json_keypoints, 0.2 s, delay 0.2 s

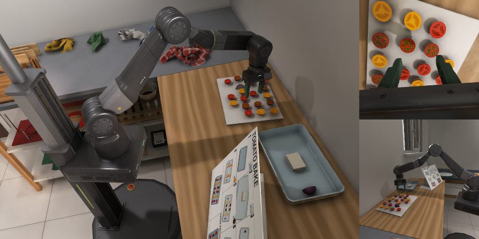R 658 276 97, -5 -4 -100, -87 -48 6, 58. Base. Camera 540 -705 938, -17 69 -71, 99 11 -13
{"arm": {"points": [664.5, 280.8, 216.8, 692.3, 295.2, 94.6, 624.0, 257.6, 99.6]}, "base": [0.0, 0.0, 0.000]}

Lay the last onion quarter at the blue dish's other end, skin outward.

{"arm": {"points": [623.7, 367.1, 209.9, 660.7, 376.8, 89.6, 584.9, 357.9, 90.1]}, "base": [0.0, -0.1, 0.000]}
